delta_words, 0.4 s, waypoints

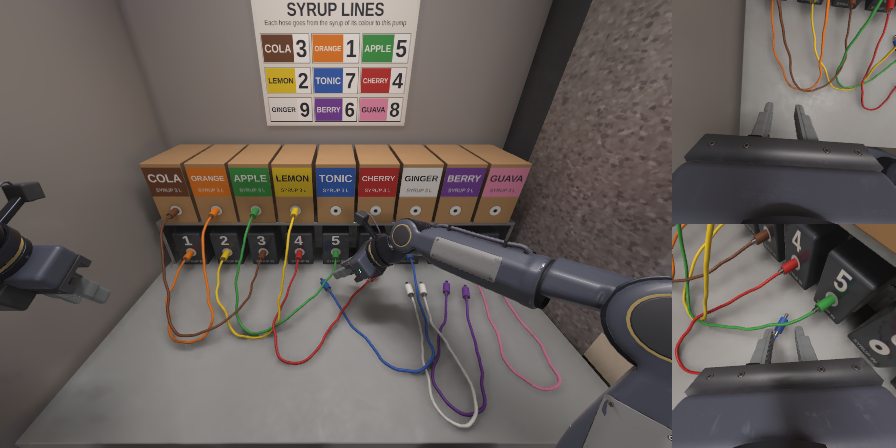R 16 433 493, -60 70 38, 52 -1 85, 30. L -386 298 280, 0 90 43, 100 0 0, 30. Base. Head 0 31. Camera 515, 0 52 86, 100 0 0

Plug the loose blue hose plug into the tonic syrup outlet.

R right 1 down 3 near 1 tipaway 0 L left 1 B500500500 E500501
